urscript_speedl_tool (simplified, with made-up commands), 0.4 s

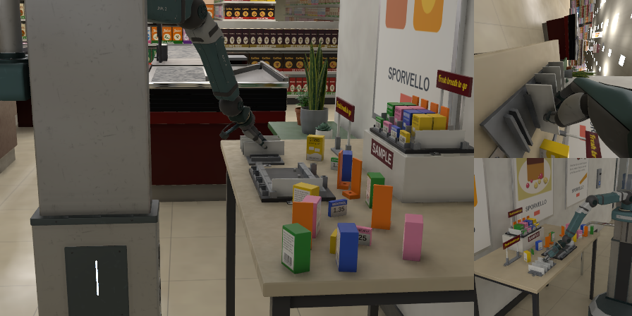R 95 455 2033, 66 75 11, -12 -4 99, 0, tips 15 40 125, 22 54 126, 4 55 125. Base. Camera 1348, 0 24 97, 100 -1 0

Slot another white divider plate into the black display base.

speedl(in_tool([-0.114, -0.012, -0.058, 0.04, -0.01, 0.05]), a=5)
rq_move(255)
set_thumb([0.000, 0.000, 0.000])
set_index([0.000, 0.000, 0.000])
set_middle([0.000, 0.000, 0.000])
set_base([0.000, 0.000, 0.000])
